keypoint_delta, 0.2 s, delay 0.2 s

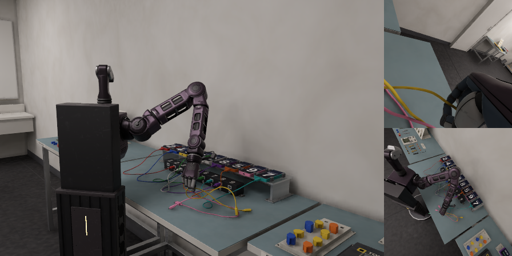R 10 476 1254, 0 100 0, -25 0 -97, 0, tips 14 36 91, 16 43 92, 6 38 53, -9 36 47, -18 35 43. Base. Camera 569, 0 17 99, 100 -1 0

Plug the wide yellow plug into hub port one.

R509449505501500505499500496t503516489i503484488m500500500r500500500l500499501 B500500500
